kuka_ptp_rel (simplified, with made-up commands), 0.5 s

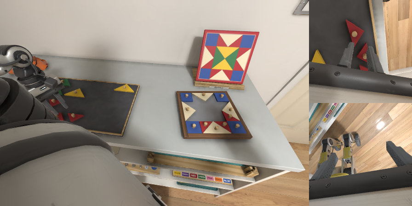R joints -8 106 34 133 -61 97 -129, 273 -296 1059, 0 0 -100, 0 -100 0, 110. L joints 93 134 -102 113 -88 84 -107, 117 541 871, 1 -13 -99, -100 -8 0, 29. Torso joints 381. Base. Head 39 47. Camera 101 50 1253, 53 43 -74, 63 -78 0

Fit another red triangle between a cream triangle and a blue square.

R: PTP_REL {A1 0.47, A2 0.50, A3 0.53, A4 -0.60, A5 0.99, A6 0.55, A7 -0.18}
L: PTP_REL {A1 -0.41, A2 0.98, A3 -0.87, A4 -7.14, A5 1.18, A6 -0.90, A7 -10.20}
SET_torso({t1 -5.8})
